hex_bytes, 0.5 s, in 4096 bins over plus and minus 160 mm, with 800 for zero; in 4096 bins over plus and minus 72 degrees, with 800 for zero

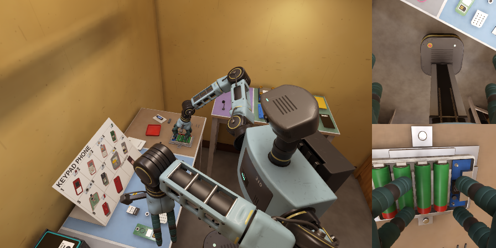R -34 917 938, -20 98 5, -95 -21 23, 42, tips 18 -29 131, 19 29 131, -19 29 131, -19 -29 131. L -65 572 272, 0 100 0, -21 0 98, 112, tips 19 66 131, 19 -66 131, -19 -66 131, -19 66 131. Base. Camera 965, 0 66 75, 100 0 0

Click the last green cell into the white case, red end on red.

80A7E786A8008008009C28007E38018008008008008008008007DC8047FB7F17FF800800800000800800800800800800800800800800800800800800800
